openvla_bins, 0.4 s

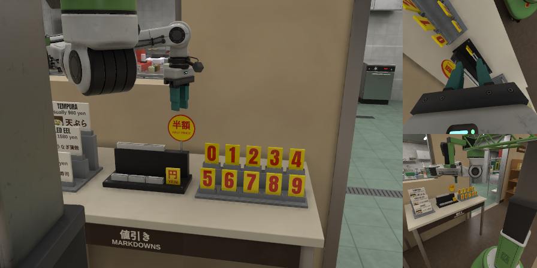R -70 -91 1195, -1 96 29, -59 23 -78, 32. Base. Camera 575, 1 -96 -29

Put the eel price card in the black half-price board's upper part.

62 126 166 128 101 119 86 128 128 128
